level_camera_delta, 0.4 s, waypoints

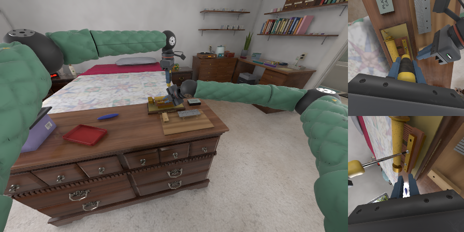R -53 348 658, -61 58 54, 44 82 -38, 14. L -33 243 719, 0 100 0, -23 0 -97, 29. Base. Head -6 35. Camera 462, 0 58 81, 100 0 0

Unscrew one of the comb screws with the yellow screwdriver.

R500500500 L500501502500600499471 B500500500
